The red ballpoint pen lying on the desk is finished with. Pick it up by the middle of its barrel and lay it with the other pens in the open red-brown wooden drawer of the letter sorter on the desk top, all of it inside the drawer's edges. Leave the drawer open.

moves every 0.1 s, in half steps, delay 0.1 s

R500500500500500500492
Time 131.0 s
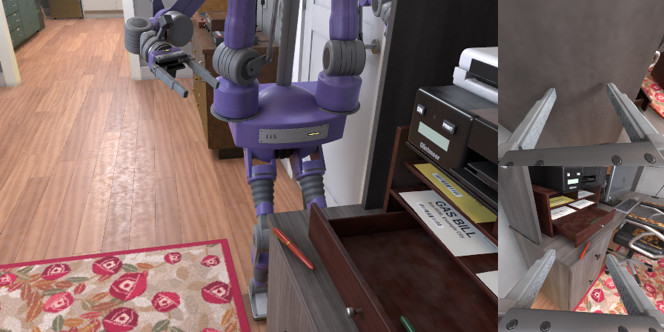C527 R473576479568534435430500428080e497502574 L592558472513537408401500486080e573506629

R506504493
R512512484503502503485
R526526469507504506500
R541540454510506509492
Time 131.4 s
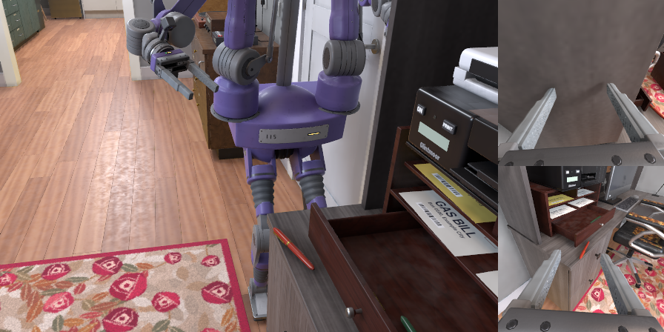C527 R474578477566536435430501429062e496502574 L592558472513537408401500486080e573506629

R551550441515508509500
R554554435516510511491
R555556432516510512500
R555558432519512514491
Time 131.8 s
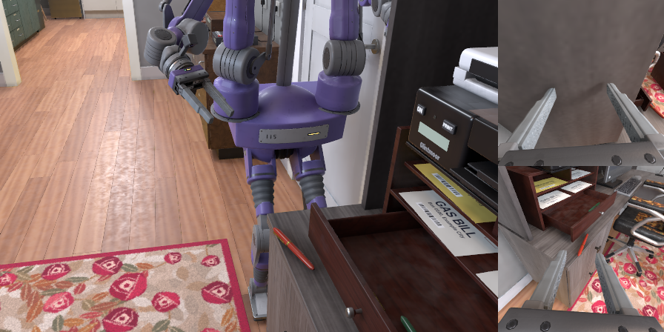C527 R486589464560547435426503433045e494502573 L592558472513537408401500486080e573506629

R555558432519512514500
R555558432519512514492
R555560432520512515500
R554560433518514516500
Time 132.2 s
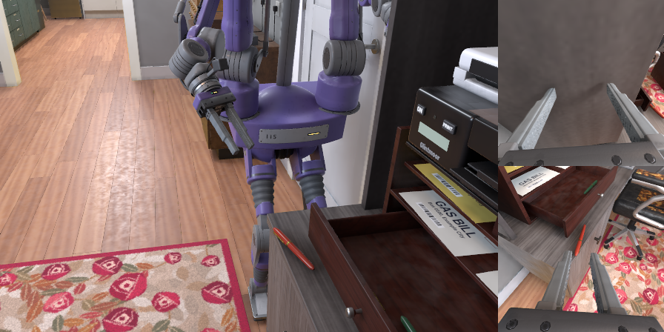C527 R498602450549562439420504440028e491503566 L592558472513537408401500486080e573506629

R554560435517514514500
R553560436516512512500
R551562436516512512500
R551564436515512513500
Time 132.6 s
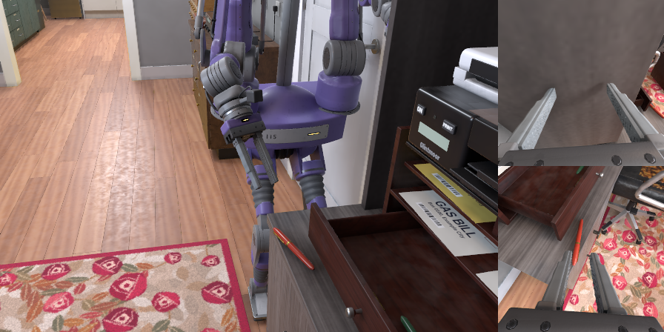C527 R509615436537574443415502448028e491507552 L592558472513537408401500486080e573506629

R548564440512510512500
R542564447509508507500
R533556460506506504500
R519542474
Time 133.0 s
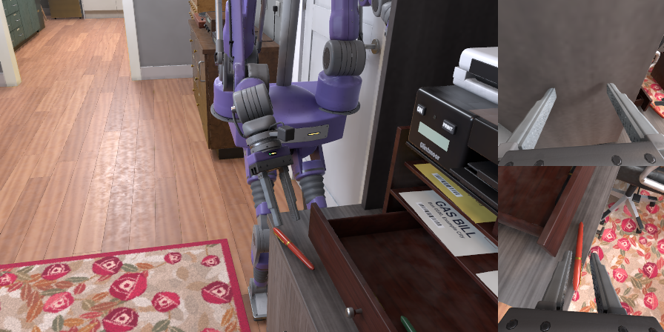C527 R519628423528581448411501454028e494515536 L592558472513537408401500486080e573506629

R510524487
hold
hold
hold
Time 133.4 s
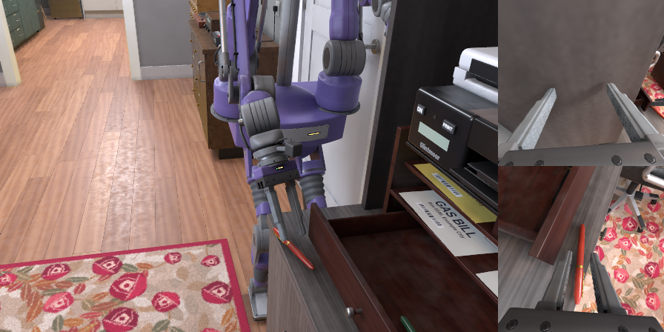C527 R521633421527581448411500455028e496519530 L592558472513537408401500486080e573506629

hold
R501510497
R503520492
R505524491
R505522491
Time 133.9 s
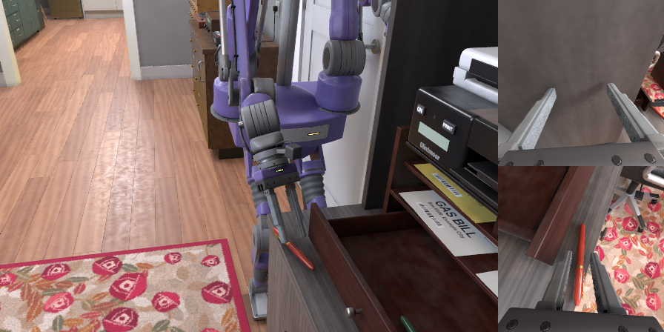C527 R521635420527581448411500455028e496520529 L592558472513537408401500486080e573506629

R504518494
R503514497
R501508497
hold
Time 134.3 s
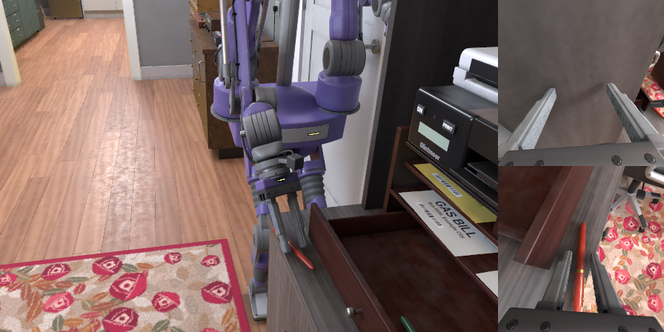C527 R522639419527581448411500455028e497523526 L592558472513537408401500486080e573506629

hold
R498500501500500500472
hold
hold
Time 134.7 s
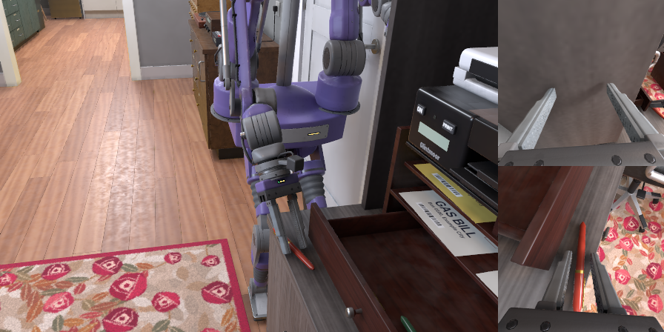C527 R522639418527581448411500455026e497523525 L592558472513537408401500486080e573506629

hold
hold
hold
R500488500
R497474499
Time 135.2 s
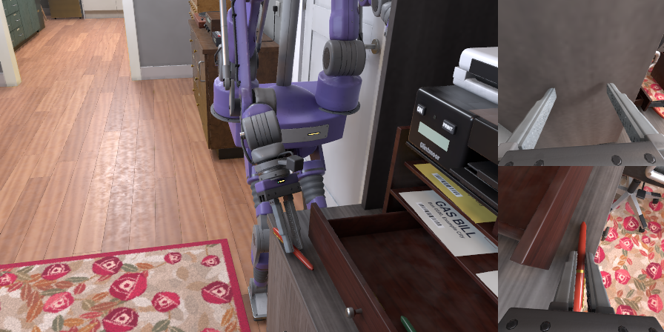C527 R522639419527581448411500455012e497523525 L592558472513537408401500486080e573506629

R494450496
R493428490
R500412480
R511408471499500498500
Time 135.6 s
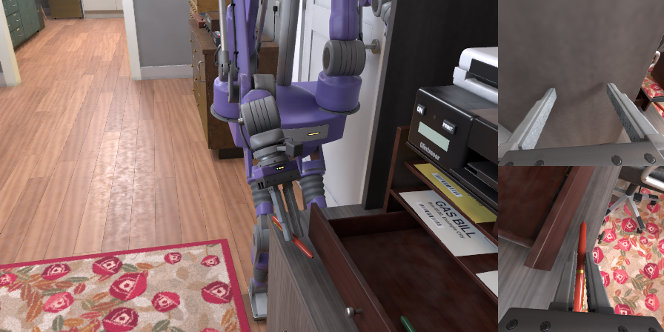C527 R521629417527581448411500455012e496519531 L592558472513537408401500486080e573506629

R533416460501500497500
R555432450500500496500
R573458446500500496500
R586484447500500496500
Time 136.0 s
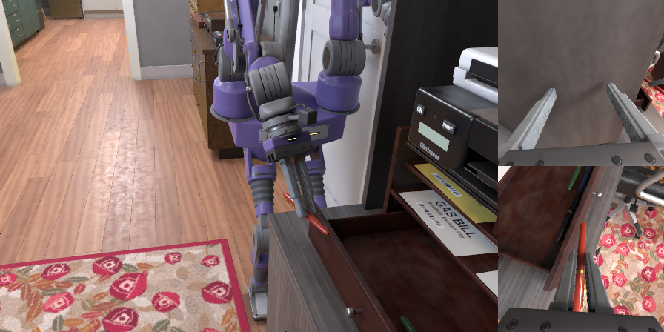C527 R527612409528581449411502454012e497517534 L592558472513537408401500486080e573506629

R591508454501500497500
R592526460501500497500
R582544468
R569552479
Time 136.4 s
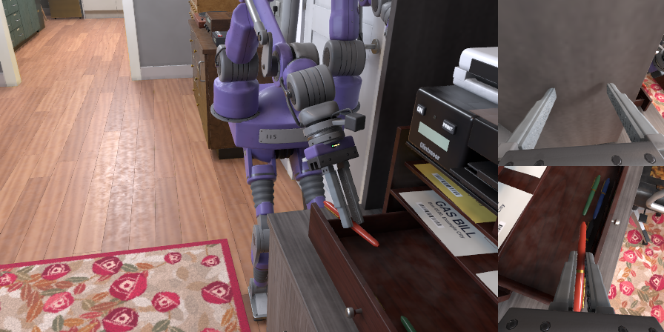C527 R546612399530581450411504455012e503525525 L592558472513537408401500486080e573506629

R548546490499500498500
R527534497
R511518500
hold
